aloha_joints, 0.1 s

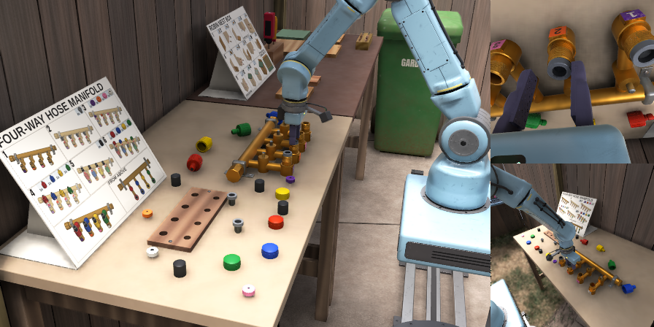R joints 10 26 7 118 -15 41 -11, 492 -33 72, 1 0 -100, 0 100 0, 40. Torso joints 493. Camera 204 1311 662, 27 -86 -44, -95 -30 0
[0.166, 0.449, 0.114, 2.065, -0.268, 0.724, -0.186, 0.55, 0.493]

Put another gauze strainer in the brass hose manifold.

[0.132, 0.422, 0.118, 2.035, -0.280, 0.791, -0.173, 0.55, 0.493]
